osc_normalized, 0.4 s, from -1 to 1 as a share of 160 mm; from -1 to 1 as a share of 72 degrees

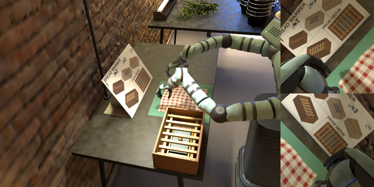R 721 -112 884, -1 0 -100, 100 -4 -1, 34, tips 13 16 104, 17 63 105, 4 62 105. L 728 103 886, 0 0 -100, -100 3 0, 34, tips 12 -16 104, 18 -63 105, 3 -63 105. Base. Camera 462 1219 1868, 27 -72 -64, -96 -28 -9

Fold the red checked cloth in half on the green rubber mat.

[0.119, -0.016, -0.306, 0.000, 0.000, 0.000, 0.16, 0.000, 0.000, 0.000, 0.000, 0.000, 0.000, 0.000, 0.000, 0.000, 0.128, -0.011, -0.306, -0.006, 0.004, -0.007, 0.18, 0.000, 0.000, 0.000, 0.000, 0.000, 0.000, 0.000, 0.000, 0.000, 0.000, 0.000, 0.000]
